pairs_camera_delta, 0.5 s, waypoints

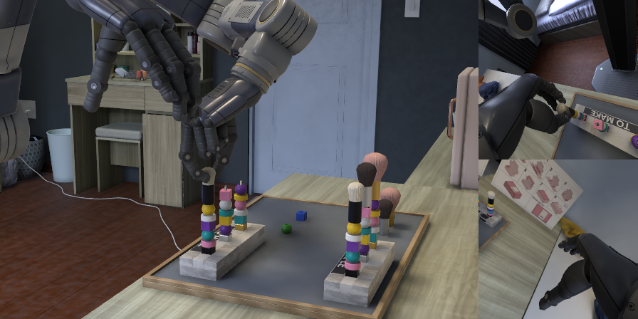R -102 -57 708, -1 98 22, 92 9 -37, 96, tips 15 -12 123, 21 106 124, 4 106 125, -13 107 122, -28 104 102. L -44 17 988, -1 98 22, 91 -8 40, 12, tips 24 -33 124, 24 -62 126, 5 -57 125, -10 -43 56, -22 -42 51. Base. Camera 1198, 1 -98 -22

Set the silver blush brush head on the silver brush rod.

R: position x=+0 y=+0 z=+0 rotation rx=+0.0 ry=+0.0 rz=-0.1 | L: position x=+0 y=-1 z=+0 rotation rx=+0.1 ry=-0.1 rz=-0.1 grip=+18 thumb thumb_x=-7 thumb_y=+8 thumb_z=+1 index index_x=+0 index_y=-7 index_z=-1 middle middle_x=+1 middle_y=-12 middle_z=+0 ring ring_x=+0 ring_y=+2 ring_z=+5 little little_x=+0 little_y=+3 little_z=+4 | base forward=+0 left=+0 turn_left=+0.0
